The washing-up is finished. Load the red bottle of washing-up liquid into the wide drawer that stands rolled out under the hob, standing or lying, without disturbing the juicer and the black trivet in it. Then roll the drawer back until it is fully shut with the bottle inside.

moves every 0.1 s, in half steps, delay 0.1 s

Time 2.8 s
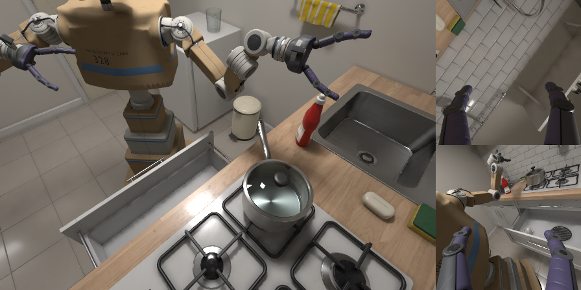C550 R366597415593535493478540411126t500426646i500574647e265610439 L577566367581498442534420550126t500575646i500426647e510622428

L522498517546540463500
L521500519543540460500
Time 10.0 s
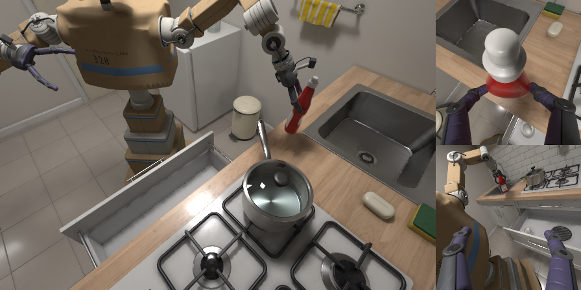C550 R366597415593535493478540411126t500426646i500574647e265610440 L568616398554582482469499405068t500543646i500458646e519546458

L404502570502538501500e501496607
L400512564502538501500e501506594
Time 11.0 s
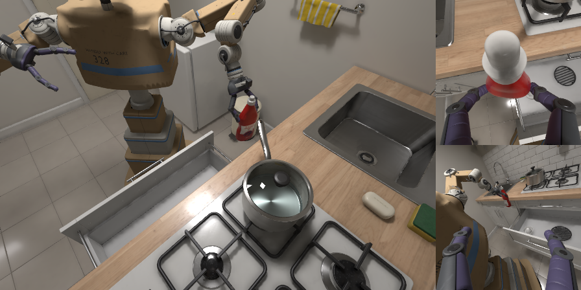C550 R366597415593535493478540411126t500426646i500574647e266610439 L526644406529583452414500448068t500543646i500458646e529561483

L440578454500536500500
L435572447500522500500
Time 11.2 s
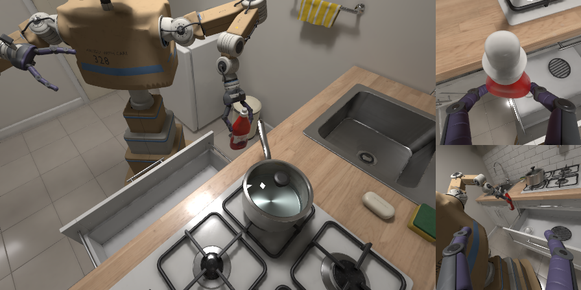C550 R366597415593535493478540411126t500426646i500574647e266610439 L520653402522583448408500460068t500543646i500458646e533569479

L428568442
L423562439e485674395
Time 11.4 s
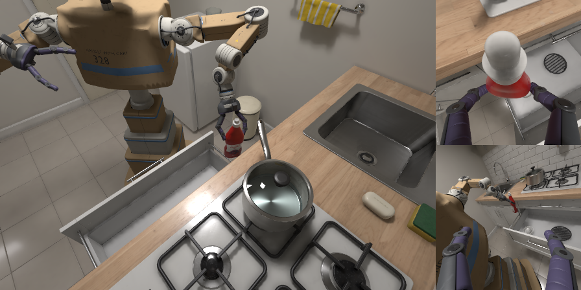C550 R366597415593535493478540411126t500426646i500574647e265610439 L514661396519583447406500467068t500543646i500458646e535580472

L422554438497496500500e458646387
L416548433497494500500e442594372
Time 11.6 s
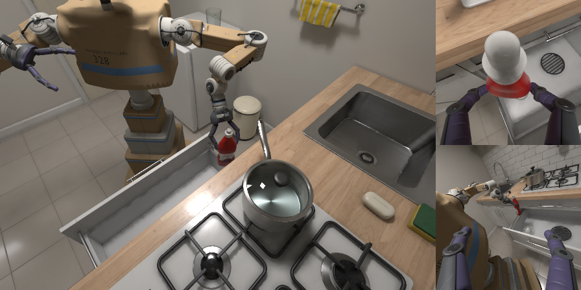C550 R366597415593535493478540411126t500426646i500574647e266610439 L506668389518583447406500466068t500543646i500458646e535597462

L418544432498492499500e438546374
L422550435e433528390
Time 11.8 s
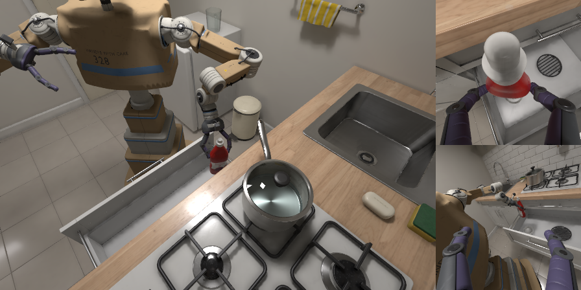C550 R366598415593535493478540411126t500426646i500574647e266610439 L498674382519583448407499464068t500543646i500458646e529608449

L428560440498494499500e433524410
L436570446500492500500e434532429
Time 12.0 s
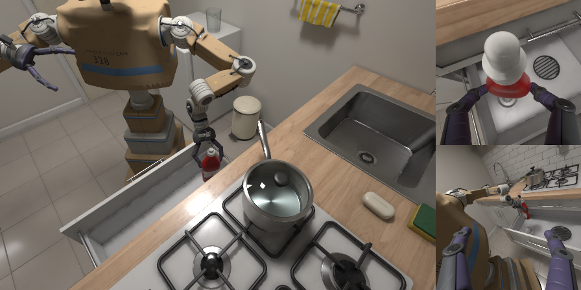C550 R366598415593535493478540411126t500426646i500574647e265610439 L490680375521583448407500462068t500543646i500458646e523611438

L441576449500492500500e435542447
L445584453500494500500e436548461
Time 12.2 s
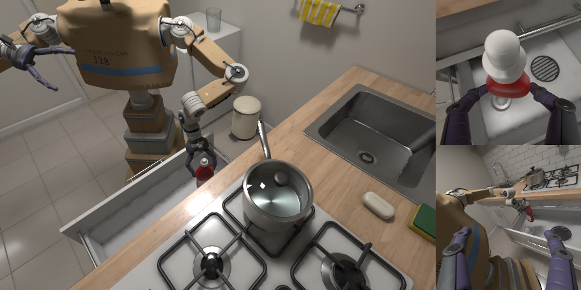C550 R366598415593535493478540411126t500426646i500574647e265610439 L483688369523583449409500460068t500543646i500458646e516615430

L449590455497494500500e438548470
L456594459497492500500
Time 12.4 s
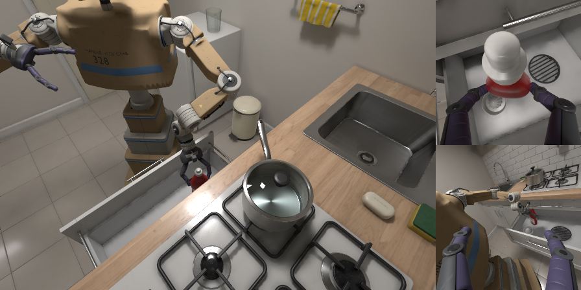C550 R366598415593535493478540411126t500426646i500574647e265610439 L478698364524583450409501458068t500543646i500458646e509619426

L459596461497492500500
L463600466499494502500
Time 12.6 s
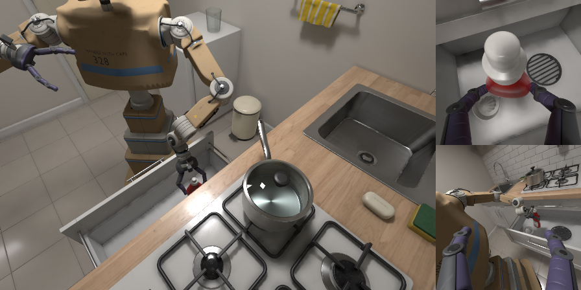C550 R366598415593535493478540411126t500426646i500574647e265610439 L473708359526583451411501455068t500543646i500458646e502624423

L468592470498496503500
L474578475496496502500
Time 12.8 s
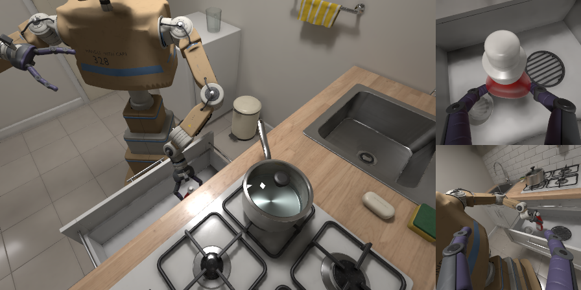C550 R366598415593535493478540411126t500426646i500574647e265610439 L470719356527583451412501453068t500543646i500458646e494629420

L482552481497496500500
L490526493
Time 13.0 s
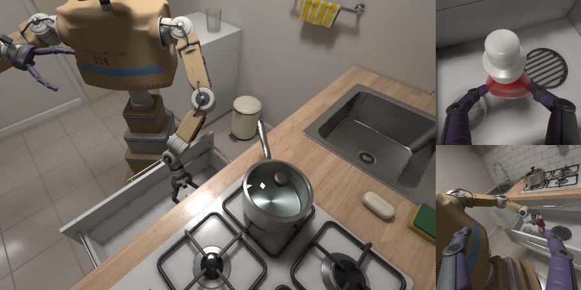C550 R366598415593535493478540411126t500426646i500574647e265610439 L467727353527583451412501452068t500543646i500458646e485633419

hold
L503496502
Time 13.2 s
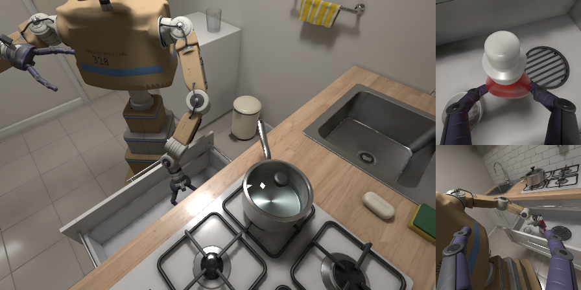C550 R365598415593535493478540411126t500426646i500574647e265610439 L466729352528583451413501451068t500543646i500458646e480635419

hold
hold
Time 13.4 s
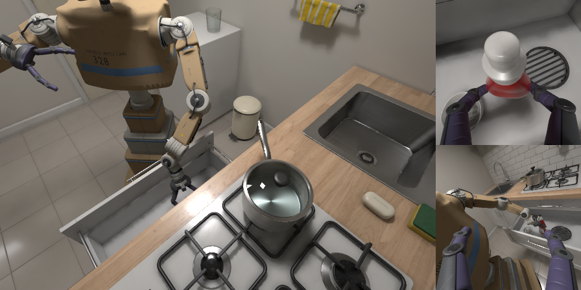C550 R366598415593535493478540411126t500426646i500574647e265610439 L466729352528583451413500451068t500543646i500458646e480635419

hold
L500494503
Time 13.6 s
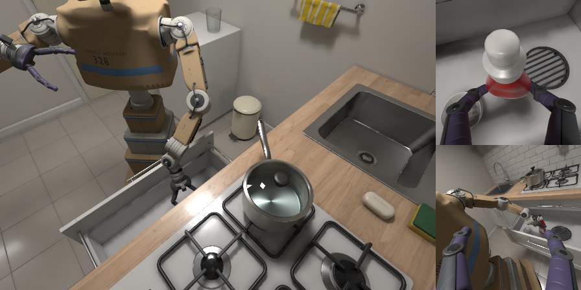C550 R365598415593535493478540411126t500426646i500574647e265610439 L466729352527583451413500451068t500543646i500458646e480635419

L502492504
hold
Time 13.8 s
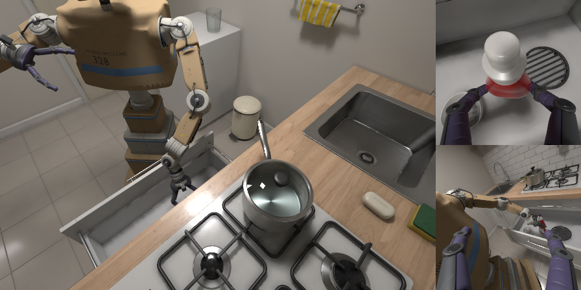C550 R365598415593535493478540411126t500426646i500574647e265610439 L466729352527583451413500451068t500543646i500458646e480635419

hold
hold
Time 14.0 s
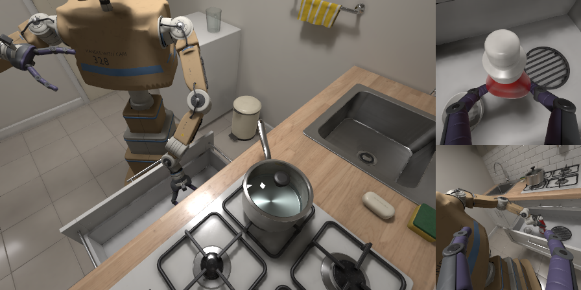C550 R366598415593535493478540411126t500426646i500574647e265610439 L467729352528583451413500451068t500543646i500458646e481635419

R500500503 L499496502
R500510503e496508502 L498508503e492506491
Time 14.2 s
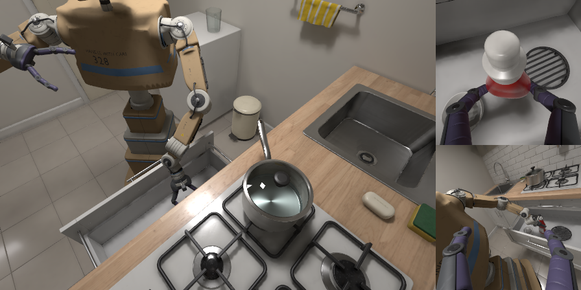C550 R366598415593535493478540411126t500426646i500574647e265610439 L467729352528583451413500451068t500543646i500458646e481635419

R500528503e492520504 L499526504e489516484
R500538503e492532504 L500536503e491526483
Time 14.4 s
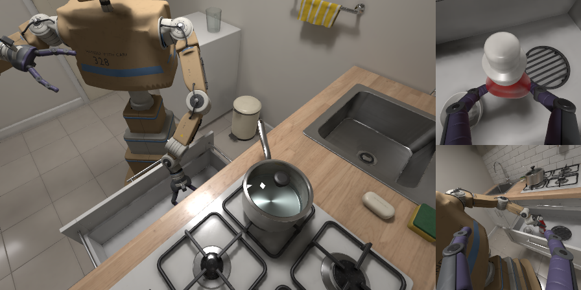C550 R366599415593535493478540411126t500426646i500574647e265611440 L466731352527583451413500451068t500543646i500458646e480635418

R500536503e493532502 L502534501e492526484
R500522503 L499518502e490516487
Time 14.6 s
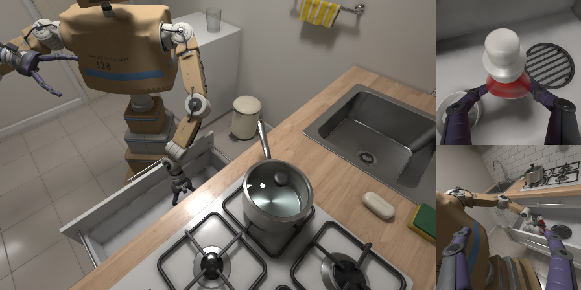C550 R366604415593535493478540411126t500426646i500574647e264614440 L467736352527583451413500451068t500543646i500458646e479638417

Le489502491
hold
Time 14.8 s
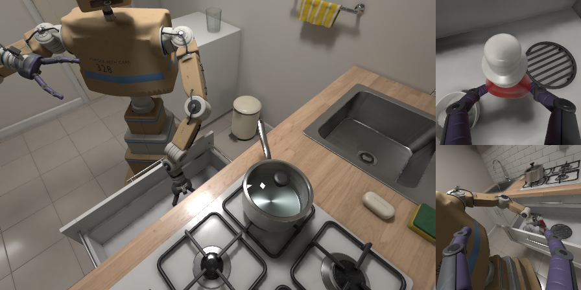C550 R365606415593535493478540411126t500426646i500574647e263617441 L466737352528583451413500451068t500543646i500458646e479640415

hold
hold
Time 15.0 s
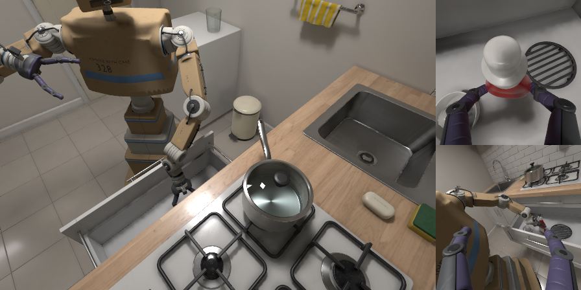C550 R365606415593535493478540411126t500426646i500574647e263617441 L466737352528583451413500451068t500543646i500458646e478639415

hold
L500494503
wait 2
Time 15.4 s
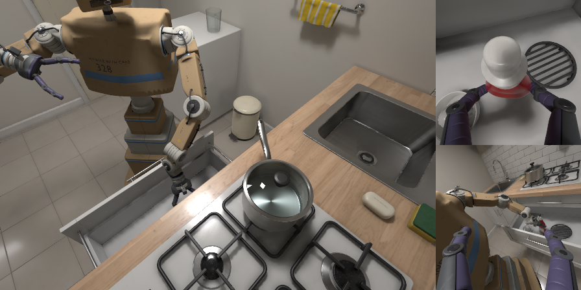C550 R365606415593535493478540411126t500426646i500574647e263617441 L466737352528583451413500451068t500543646i500458646e479639415

hold
L500494503
hold
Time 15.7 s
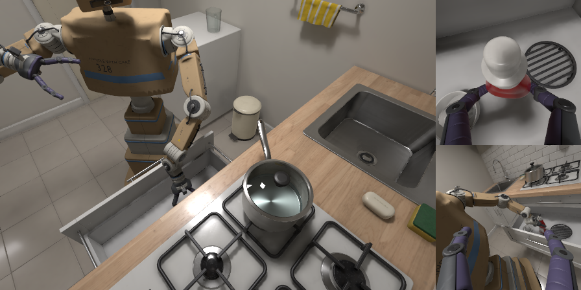C550 R365606415593535493478540411126t500426646i500574647e263617441 L466737353528583451413500451068t500543646i500458646e479639415

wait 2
L502496501t500476496i500536491
Lt500491499i500514498
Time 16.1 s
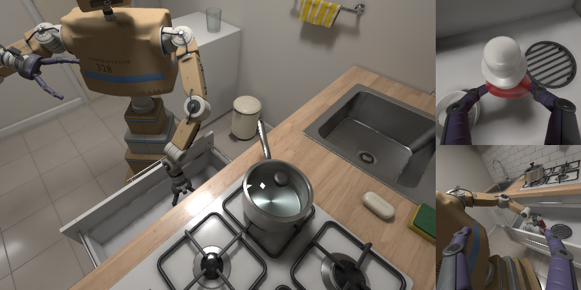C550 R365606415593535493478540411126t500426646i500574647e263617441 L466737353528583451413500451068t500543646i500458646e479639415

Lt500501500i500499500
Lt500503500i500497500
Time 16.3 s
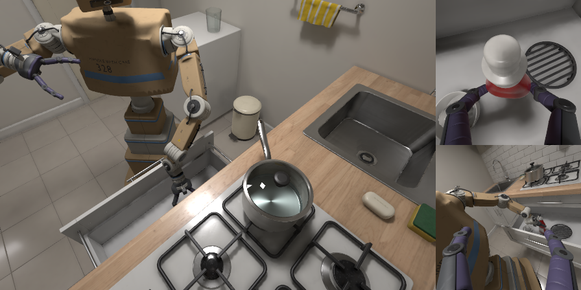C550 R365606415593535493478540411126t500426646i500574647e263617441 L466737352528583451413500451069t500543646i500458646e479639415

Lt500504500i500496500
L500498503t500515500i500485500
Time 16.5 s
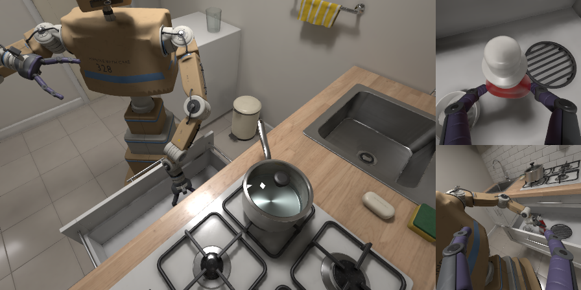C550 R365606415593535493478540411126t500426646i500574647e263617441 L466737352528583451413500451074t500546646i500455646e479639415

Lt500516500i500481500
Lt500511500i500487500
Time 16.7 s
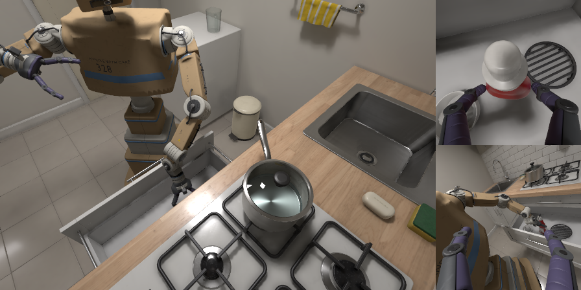C550 R365606415593535493478540411126t500426646i500574647e263617441 L466737353528583451413500451088t500554646i500448647e479639415

Lt500503500i500496500
Lt500499500
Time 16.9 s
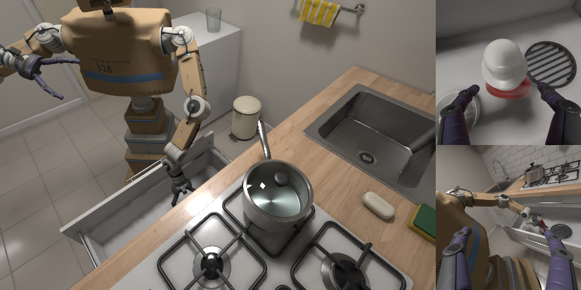C550 R365606415593535493478540411126t500426646i500574647e263617441 L466737353528583451413500451105t500561646i500439647e479639415

hold
Li500501500
L500494503
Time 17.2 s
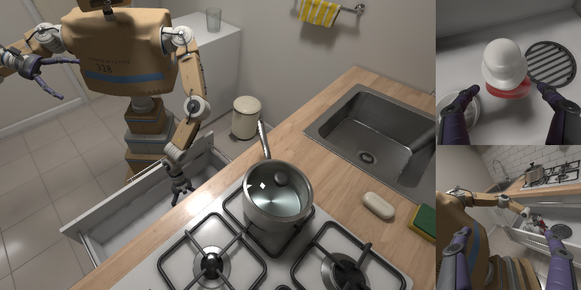C550 R365606415593535493478540411126t500426646i500574647e263617441 L466737353528583451413500451103t500560646i500440647e479639415

L498484509
L497470518
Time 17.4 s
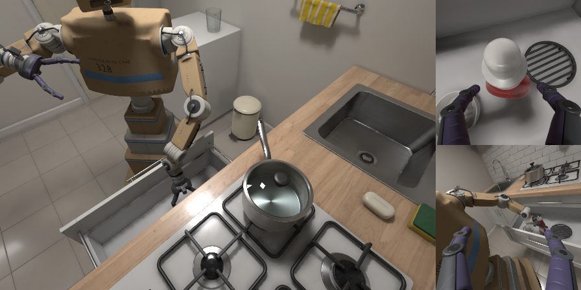C550 R365606415593535493478540411126t500426646i500574647e263617441 L466737353528583451413500451102t500559646i500441647e479639415

L490448533
L484426543502500501500
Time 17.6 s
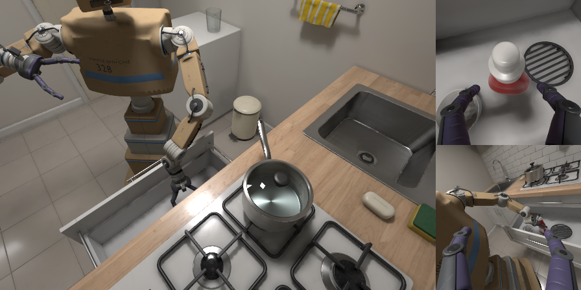C550 R365606415593535493478540411126t500426646i500574647e263617441 L466733355528583451413500451102t500559646i500441647e481638415

L483410548503494502500
L486404547505488504500
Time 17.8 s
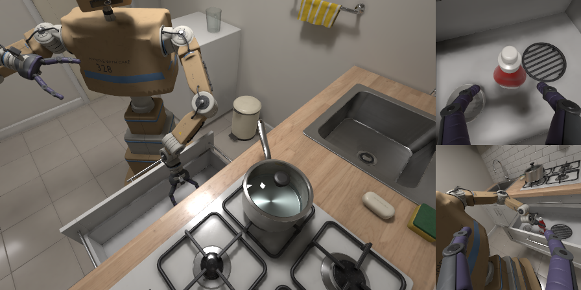C550 R365606415593535493478540411126t500426646i500574647e263617441 L463725360527583451413500451102t500559646i500441647e487635415

L491404544505486504500e503480490
L494408538506486505500e486442466
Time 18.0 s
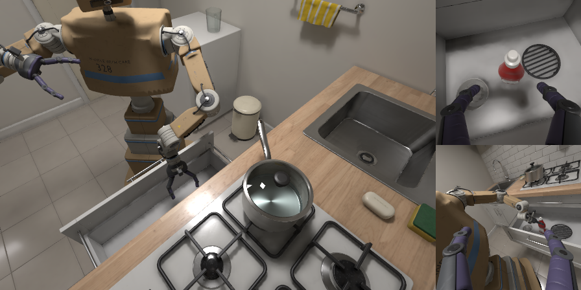C550 R365606415593535493478540411126t500426646i500574647e263617441 L462715365527584453415498448102t500559646i500441647e490633415

L491412544506484505500e465384440
L491414561508480503500e446352436
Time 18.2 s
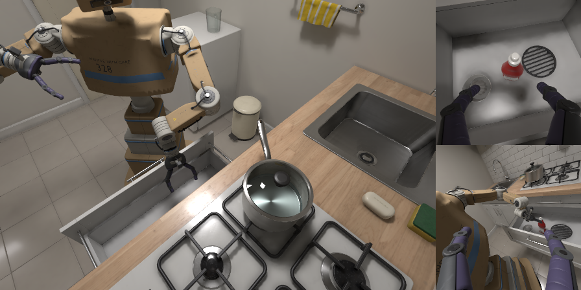C550 R366606415593535493478540411126t500426646i500574647e263617441 L461706369526586455417497444102t500559646i500441647e490628413

L491428581510478500500e437364451
L484450593512478501500e426402471
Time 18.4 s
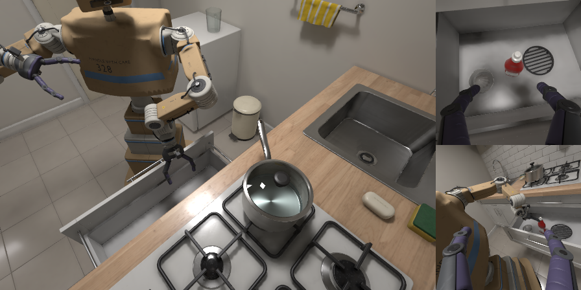C550 R365606415593535493478541411126t500426646i500574647e263617441 L460698375527587458421496439102t500559646i500441647e486613406

L474470603510478503500e420430479
L470488605510480503500e409454488
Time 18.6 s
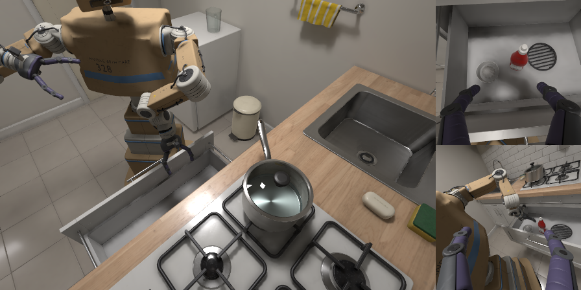C550 R365606415593535493478540411126t500426646i500574647e263617441 L457694385529588463425496434102t500559646i500441647e479602403

L467494606510480503500e395458495
L463496608510480503500e386460504
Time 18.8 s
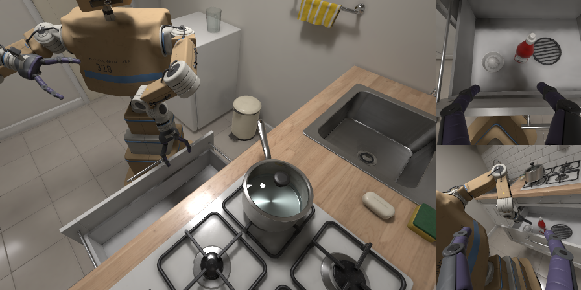C550 R365606415593535493478540411126t500426646i500574647e263617441 L454693396529590467430497429102t500559646i500441647e470597401

L463500608509480505500e385468512
L464506609509480505500e393486518
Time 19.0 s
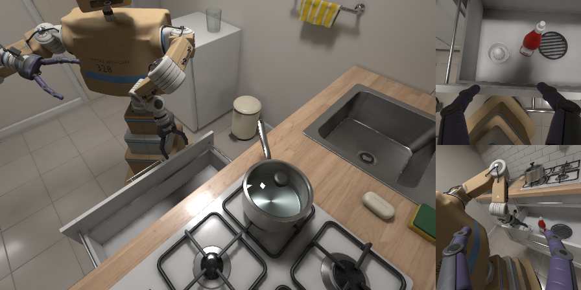C550 R365606415593535493478541411126t500426646i500574647e263617441 L450693407530591472435498424102t500559646i500441647e459593401

Re502500497 L476530590508484503500e419526516
L489562560504490501500e454566507
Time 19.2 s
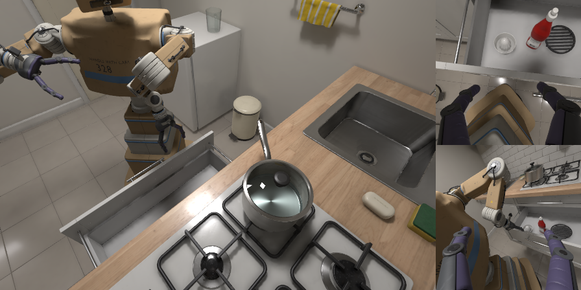C550 R365606415593535493478540411126t500426646i500574647e263617441 L446694417530592476440499420102t500559646i500441647e446592403

L500580530e493588500
L507574508502498501500
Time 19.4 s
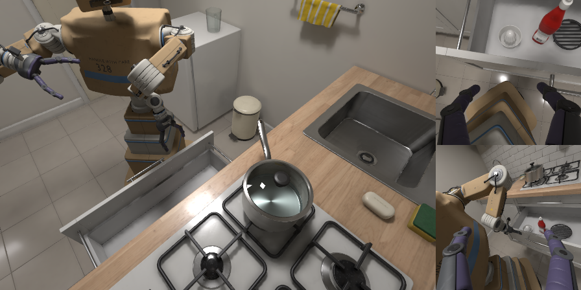C550 R365606415593535493478540411126t500426646i500574647e264617440 L445702422531593478442499419102t500559646i500441647e441598405

L510548497
L505520496
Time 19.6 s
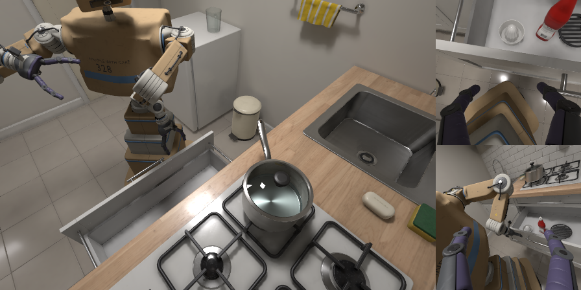C550 R365606415593535493478540411126t500426646i500574647e264617440 L446709422531593478442500418102t500559646i500441647e442607405

L502502501
L500498503
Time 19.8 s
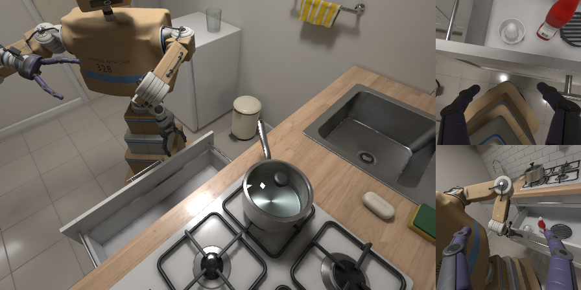C550 R365606415593535493478540411126t500426646i500574647e264617441 L447711422530593478442500418102t500559646i500441647e443609405

hold
L505498496
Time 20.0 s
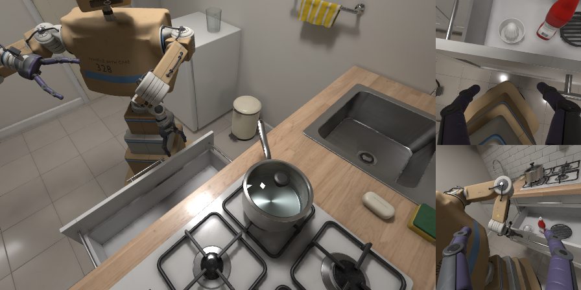C550 R365606415593535493478540411126t500426646i500574647e263617441 L446711422530593478442500418102t500559646i500441647e443609405

L513498490498500499500
L523498480498502496500
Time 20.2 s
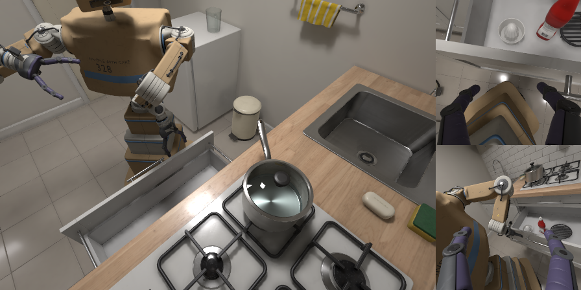C550 R365606415593535493478540411126t500426646i500574647e264617441 L447711421530593478442500418102t500559646i500441647e443609404

L529498472496504495500
L538498461494504495500
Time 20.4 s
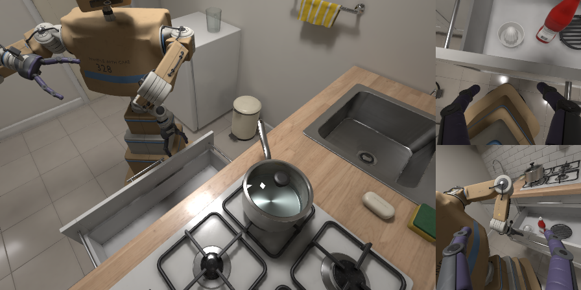C550 R365606415593535493478540411126t500426646i500574647e264617441 L449711419532592477442500419102t500559646i500441647e445609404

L547498453492504494500
L566498434490502490500e560492488
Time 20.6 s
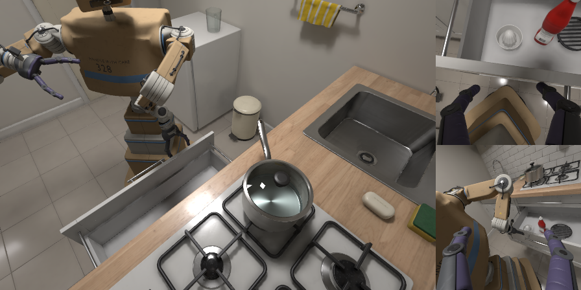C550 R365606415593535493478540411126t500426646i500574647e264617441 L452711416532591475439500421101t500558646i500441647e447608403

L572496426490502490500t500502500e576496490
L574496423490502490500e585500495
